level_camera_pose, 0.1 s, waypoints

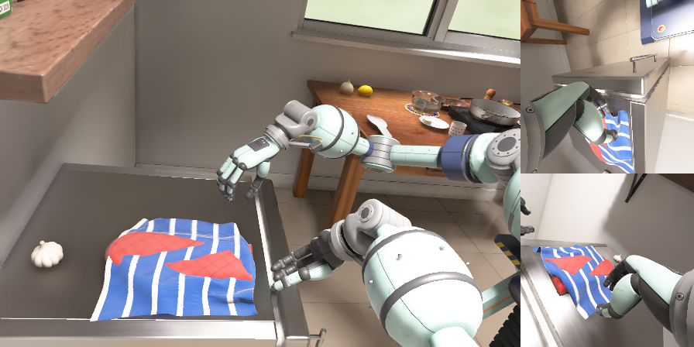R 31 512 759, -18 98 -11, -81 -21 -55, 36, tips 16 21 124, 21 72 125, 4 72 125, -13 73 121. L 117 525 517, -79 59 -16, -28 -58 -77, 34, tips 15 -22 124, 21 -71 125, 4 -71 125, -13 -71 122. Camera 614, 8 51 86, 99 -15 0
R508628440482598489419479445036t500500500i500500500m500500500r500500500 L529631379421559484472442423034t500500500i500500500m500500500r500500500

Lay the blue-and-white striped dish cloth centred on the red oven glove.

R511612451482598488419478445036 L537612374420558484473442424034t499500500
